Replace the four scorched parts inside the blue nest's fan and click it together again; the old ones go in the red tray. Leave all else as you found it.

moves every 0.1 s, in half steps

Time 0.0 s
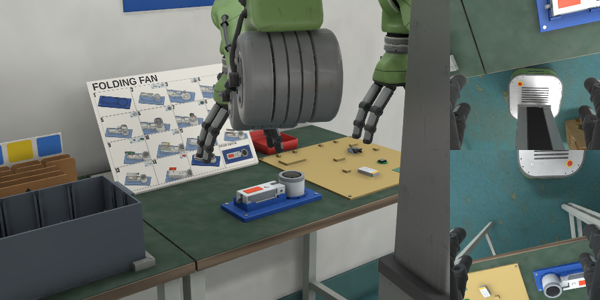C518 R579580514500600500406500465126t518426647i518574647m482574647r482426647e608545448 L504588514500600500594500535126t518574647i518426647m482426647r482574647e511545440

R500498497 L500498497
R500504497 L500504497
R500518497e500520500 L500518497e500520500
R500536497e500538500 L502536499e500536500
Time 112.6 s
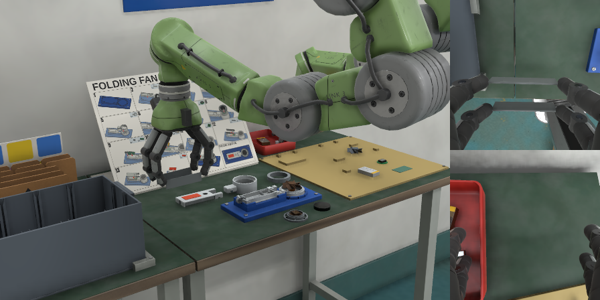C518 R553626680493587549587482545126t518426647i518574647m482574647r482426647e588557580 L474600517500600500584500555075t518543646i518452646m482454646r482546646e528556465

R486502486
R487496487
R492490491
R498476494
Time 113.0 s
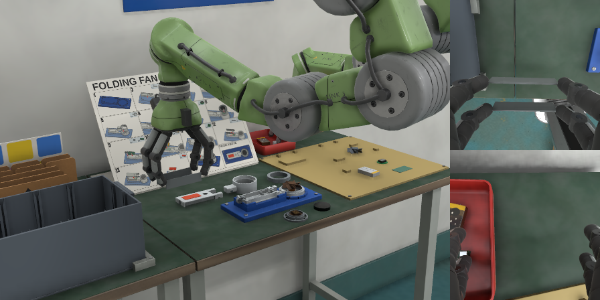C518 R550626678493587549587481545126t518426647i518574647m482574647r482426647e587557579 L474600517500600500584500555075t518543646i518452646m482454646r482546646e528556465

R502464493
R505458493
R505462493
R503476495
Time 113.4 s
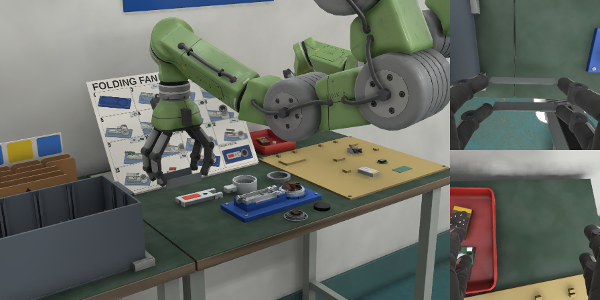C518 R551618678493587549587482545126t518426647i518574647m482574647r482426647e588558577 L474600517500600500584500555075t518543646i518452646m482454646r482546646e528556465

R502490496
R500498497
hold
hold
hold
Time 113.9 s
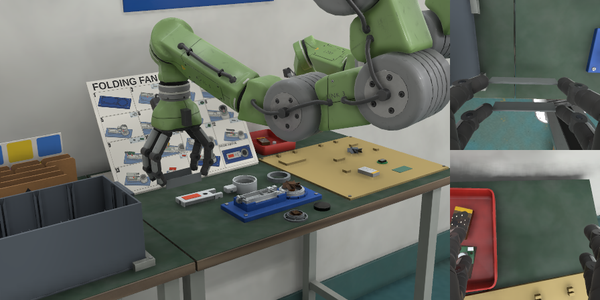C518 R551618678493587549587481545126t518426647i518574647m482574647r482426647e588558577 L474600517500600500584500555075t518543646i518452646m482454646r482546646e528556465

hold
R501496494
hold
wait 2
R491500495498502504500t500506500i500494500m500494500r500506500
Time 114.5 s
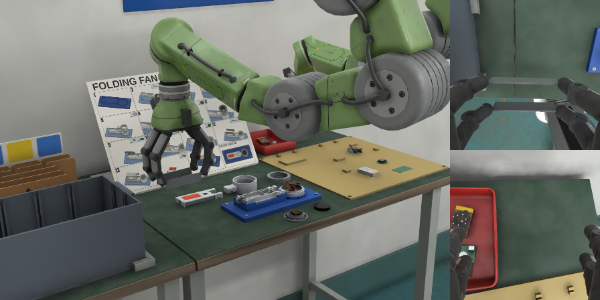C518 R551618677493587549587481545126t518426647i518574647m482574647r482426647e588559577 L474600517500600500584500555075t518543646i518452646m482454646r482546646e528556465

R481504490498504507500t500511500i500489500m500489500r500511500
R474504488498504510500t500511499i500489499m500489499r500511499
R474506485498504510500t500509499i500490499m500490499r500510499
R476504486498504510500t500506500i500489500m500489500r500510500
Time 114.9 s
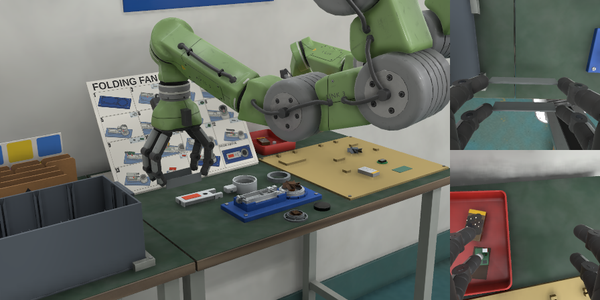C518 R546619675490587547589488543107t518439647i518561646m482561647r482439647e587559576 L474600517500600500584500555075t518543646i518452646m482454646r482546646e528556465

R476506486498504510500t500505500i500488500m500488500r500512500
R474504488499504508500t500505500i500488500m500488500r500512500
R474506485499502508500t500506500i500488498m500488498r500511499
R474506485498502510500t500508500i500488493m500488493r500512493
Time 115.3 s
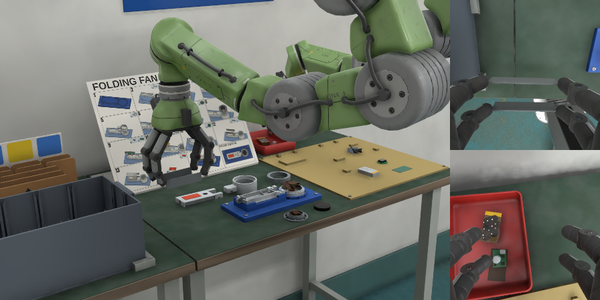C518 R540620673485587547591494541085t518446647i518547646m482547646r482453646e586559575 L474600517500600500584500555075t518543646i518452646m482454646r482546646e528556465

R477508485498504510500t500508499i500487487m500487487r500512488
R476508486499504508500t500509498i500488486m500488486r500513485
R477510485499502506500t500509495i500489491m500489491r500511490
R479510484t500509491i500489496m500490496r500511495
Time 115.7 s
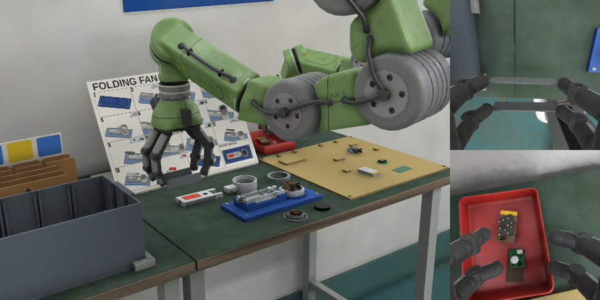C518 R535623670481587546592499539058t518457645i518531632m482530632r482469632e584560574 L474600517500600500584500555075t518543646i518452646m482454646r482546646e528556465

R483510486501500502500t500510488i500490499m500491499r500510499
R489506491t500512489i500488500m500488500r500512500
Rt500510493i500495500m500494500r500505500
R500498497t500508497i500495500m500494500r500505500
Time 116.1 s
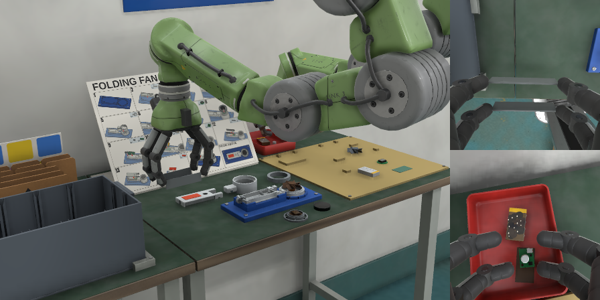C518 R532624669481587546592500538032t518471632i518519631m482519631r482481631e583561573 L474600517500600500584500555075t518543646i518452646m482454646r482546646e528556465

Rt500507499r500503500
Rt500506500
Rt500505500
Rt500505500
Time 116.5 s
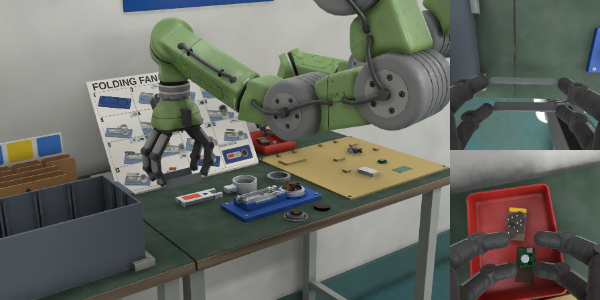C518 R532625669481587546592500539022t518479631i518517631m482516631r482484631e583561573 L474600517500600500584500555075t518543646i518452646m482454646r482546646e528556465

Rt500505500
Rt500503498i500494497m500494497r500506497
Rt500501500i500499500m500500499r500501500
Rt500501500m500501500r500499500
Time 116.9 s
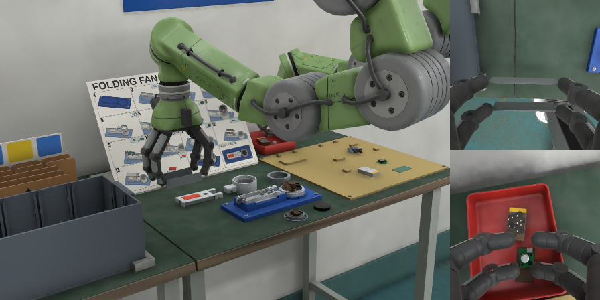C518 R532625669481587546592500539014t518483630i518514630m482513629r482487629e583561573 L474600517500600500584500555075t518543646i518452646m482454646r482546646e528556465

hold
hold
R498512504500504500500i500501500
R496528508500506500500
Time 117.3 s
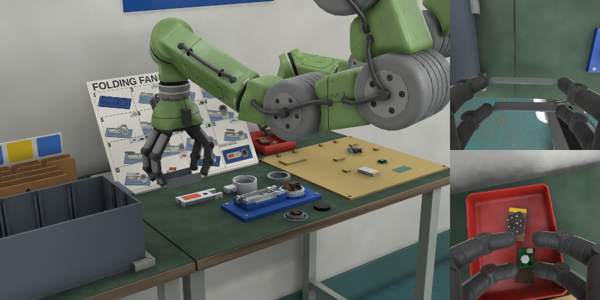C518 R532626669481587546593500538016t518484631i518515631m482516630r482484630e583560574 L474600517500600500584500555075t518543646i518452646m482454646r482546646e528556465

R496536508
R498534504500502500500e488488517
R500520500
hold
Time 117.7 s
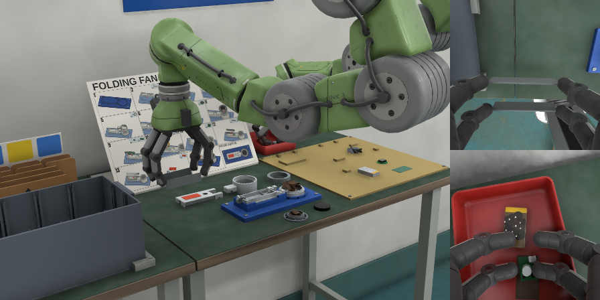C518 R531632671483587546593500536016t518484631i518516631m482515630r482484630e581558577 L474600517500600500584500555075t518543646i518452646m482454646r482546646e528556465

hold
hold
Rm500502501
Rt500503500i500497500m500499501r500503500
Rt500505500i500495500m500496501r500505500
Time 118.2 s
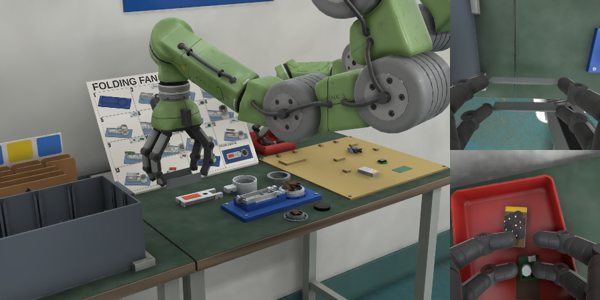C518 R531632670483587547593499536015t518484630i518516631m482515630r482484630e581557577 L474600517500600500584500555075t518543646i518452646m482454646r482546646e528556465

Rt500505500i500495500
Rt500504500i500495500m500495500r500505500
Rt500503500i500495500m500500499r500499500
Rt500503500i500495500m500500499r500499500
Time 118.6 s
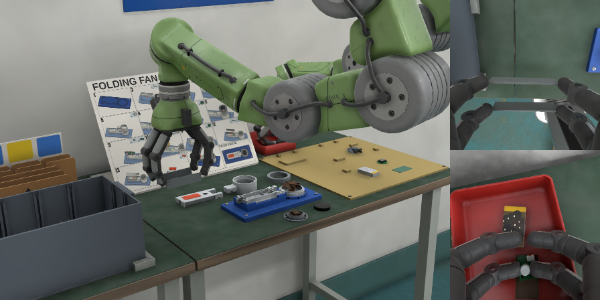C518 R532633671483587546593500536004t518490631i518510631m482512631r482487631e581558577 L474600517500600500584500555075t518543646i518452646m482454646r482546646e528556466

Rt500504500i500495500
Rt500504500i500496500
Rt500504500
Rt500500499i500497498m500497499r500504498
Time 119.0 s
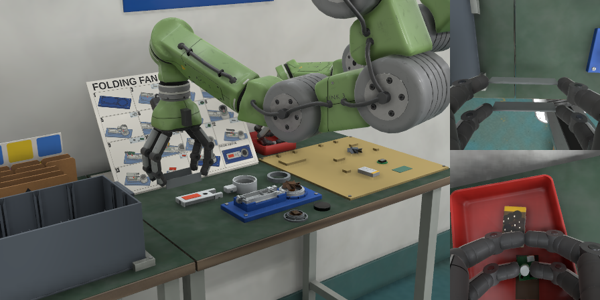C518 R532633671483587546593500536000t518494631i518506632m482512631r482486631e581558577 L474600517500600500584500555075t518543646i518452646m482454646r482546646e528556466

Rt500500498i500496497
Rt500501498i500495497m500495498r500505498
hold
hold
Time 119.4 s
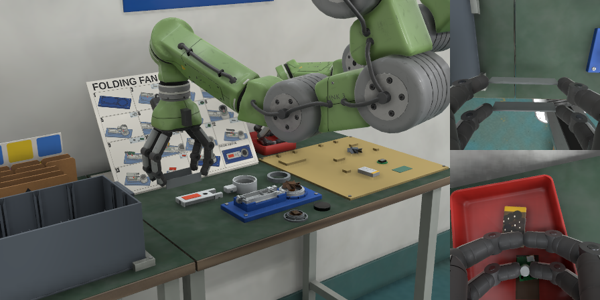C518 R531633671482587546593500536000t518492630i518505631m482511630r482488630e581558577 L474600517500600500584500555075t518543646i518452646m482454646r482546646e528556465

R502484496
R503470495
R505460493
R506458492
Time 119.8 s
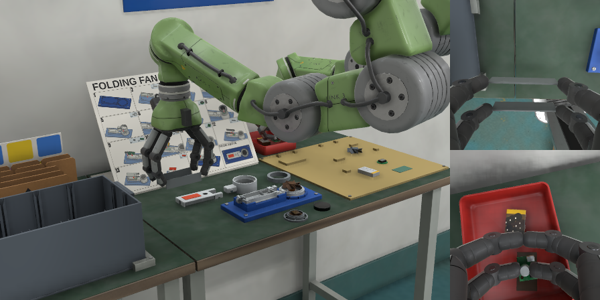C518 R532627670482587547593500536000t518492630i518505631m482511630r482488630e582559575 L474600517500600500584500555075t518543646i518452646m482454646r482546646e528556465

R505460491
R504466492
R503480495
R503492497i500497498
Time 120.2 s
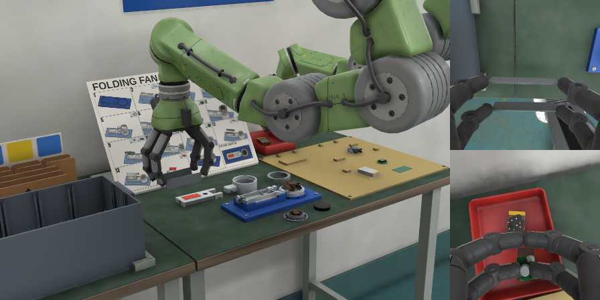C518 R533622669482587546593500536000t518492630i518505631m482511630r482488630e583561573 L474600517500600500584500555075t518543646i518452646m482454646r482546646e528556466

hold
hold
Rt500501499
R502494496
R508484485i500498498
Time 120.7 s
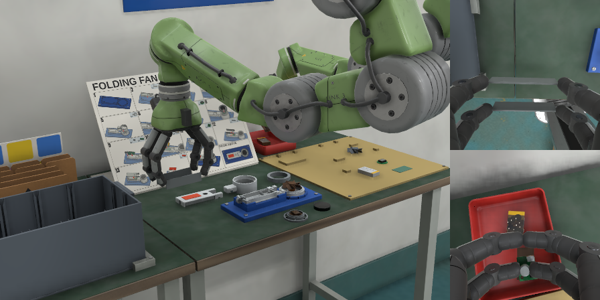C518 R533621669482587547593500536000t518492630i518505630m482511630r482488630e583561573 L474600517500600500584500555075t518543646i518452646m482454646r482546646e528556466

R515472472
R521466444
R523464421500496500500
R521472404499494498500
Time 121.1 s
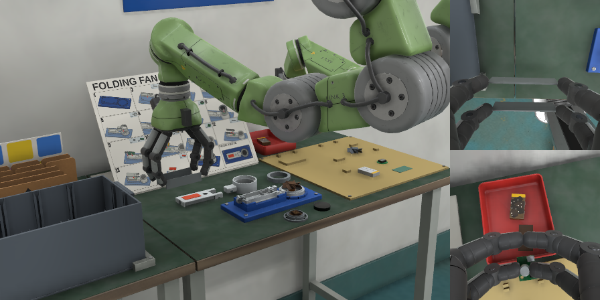C518 R537614656481587547593500537000t518492630i518505630m482511630r482488630e588568564 L474600517500600500584500555075t518543646i518452646m482454646r482546646e528556466

R518478397499494498500
R517484395499494498500
R517486395497494497500
R514486395496492498500
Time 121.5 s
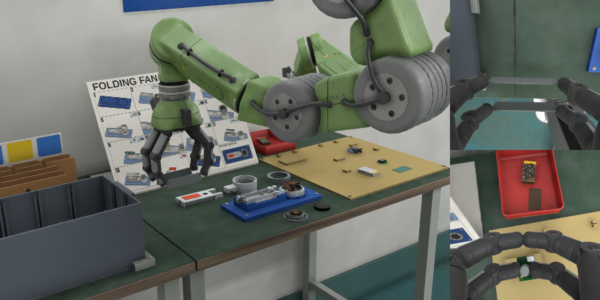C518 R540611637481587546591499541000t518492630i518505630m482511630r482488630e595576548 L474600517501600500584500555075t518543646i518452646m482454646r482546646e528556466

R514488395496492498500
R505490394
R493494394499496498500
R477500397
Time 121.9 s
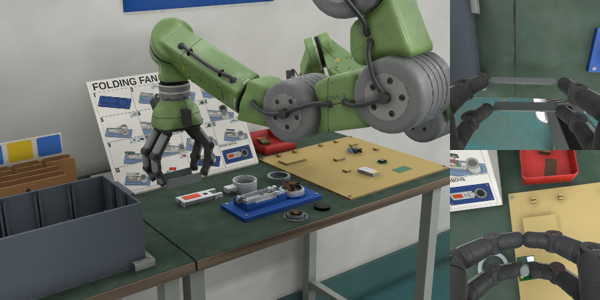C518 R540609613479587544589499545000t518492630i518505630m482511630r482488630e602579534 L474600517500600500584500555075t518543646i518452646m482454646r482546646e528556466

R466508400
R461510403
R459510401
R459508401
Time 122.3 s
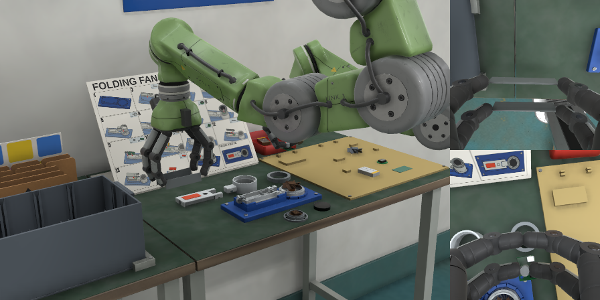C518 R533610595479588544589498545000t518492630i518505630m482511630r482488630e606581526 L474600517500600500584500555075t518543646i518452646m482454646r482546646e528556466

R458508402
R459510404
R460514406
R462526414
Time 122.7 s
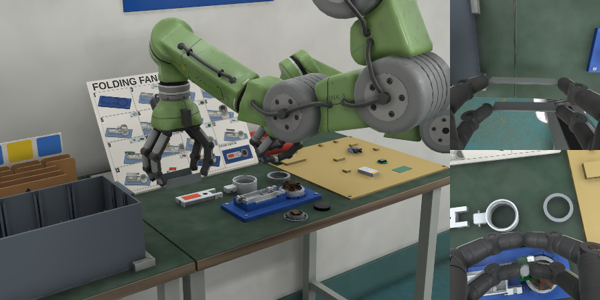C518 R523613573480588544589498545000t518492630i518505630m482511630r482488630e606581523 L474600517500600500584500555075t518543646i518452646m482454646r482546646e528556466

R464538426
R474542446
R483536467
R493520485
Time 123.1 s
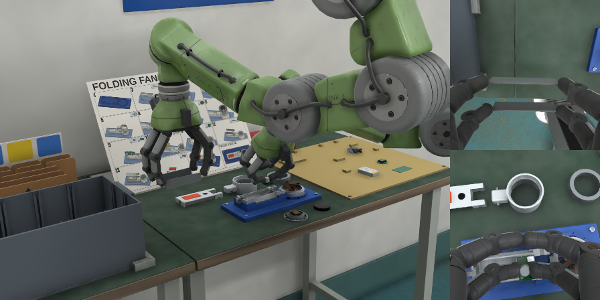C518 R518621563480588544589498545000t518492630i518505630m482511630r482488630e605582522 L474600517500600500584500555075t518543646i518452646m482454646r482546646e528556466

hold
R502498499
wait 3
R501500502
hold
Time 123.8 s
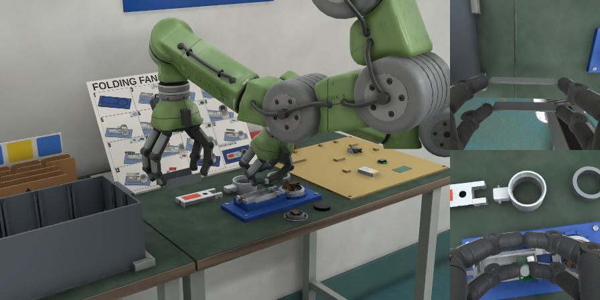C518 R517622563479588543589499545000t518492630i518505630m482511630r482488630e605582522 L474600517501600500584500555075t518543646i518452646m482454646r482546646e528556466

hold
R503498500
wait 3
R502506499500502500500
R502514499503504500500
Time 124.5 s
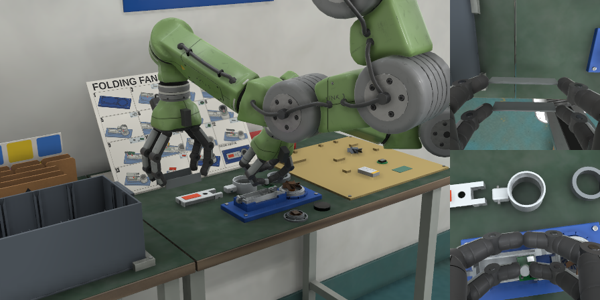C518 R518622563480588543589499545000t518492630i518505630m482511630r482488630e605583522 L474600517500600500584500555075t518543646i518452646m482454646r482546646e528556466

hold
hold
hold
hold
R504500499
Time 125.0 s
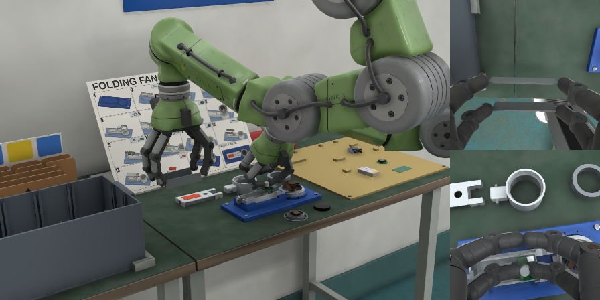C518 R518624563480587545590498544000t518492630i518505630m482511630r482488630e605583522 L474600517500600500584500555075t518543646i518452646m482454646r482546646e528556466

R504502499
R504504499
R502506499
R502506499
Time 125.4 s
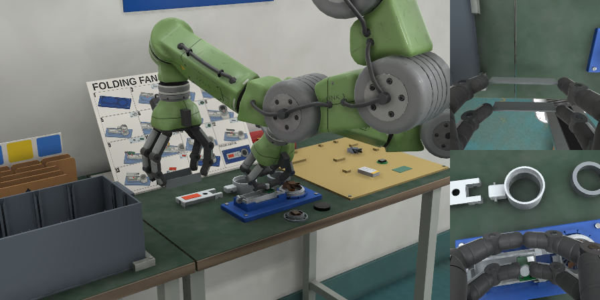C518 R518625563480587545590498544000t518492630i518505630m482511630r482488630e605583522 L474600517500600500584500555075t518543646i518452646m482454646r482546646e528556466

R502506499
hold
hold
hold
Rt500500499i500499499m500497499r500503499
